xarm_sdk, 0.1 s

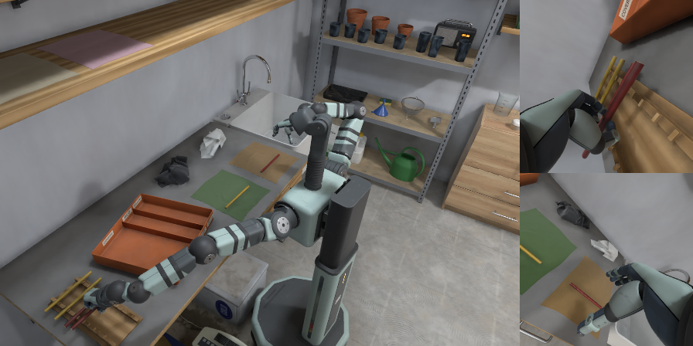R 361 -221 1105, 1 1 -100, 100 0 1, 81, tips 13 -10 103, 18 89 104, 3 90 105, -11 90 102. L 380 790 895, 10 26 -96, -98 -14 -14, 1, tips 15 -28 91, 16 -46 92, 6 -37 54, -8 -35 49. Base. Camera -451 980 2039, 48 -62 -62, -77 -64 3
right.set_servo_cartesian([361.3, -220.5, 1104.6, 179.7, -0.5, 90.0])
right.set_gripper_position(850)
right.move_thumb(12.5, -10.3, 103.3)
right.move_index(17.7, 89.0, 104.3)
right.move_middle(3.3, 89.6, 105.3)
right.move_ring(-10.5, 89.9, 102.2)
left.set_servo_cartesian([380.2, 790.5, 895.4, -171.5, 14.2, -80.0])
left.set_gripper_position(14)
left.move_thumb(14.6, -27.8, 90.5)
left.move_index(15.7, -46.3, 91.9)
left.move_middle(5.7, -37.1, 54.4)
left.move_ring(-8.2, -34.8, 48.8)
base.move(0.0, 0.0, 0.0)

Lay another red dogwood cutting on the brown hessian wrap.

right.set_servo_cartesian([361.3, -220.4, 1104.7, 179.7, -0.6, 90.0])
left.set_servo_cartesian([380.8, 790.1, 899.2, -171.5, 14.2, -80.0])
left.set_gripper_position(0)
left.move_thumb(15.5, -32.6, 88.6)
left.move_index(16.4, -41.9, 89.9)
left.move_middle(5.7, -37.1, 54.3)
left.move_ring(-8.2, -34.9, 48.7)
base.move(0.0, -0.1, 0.0)
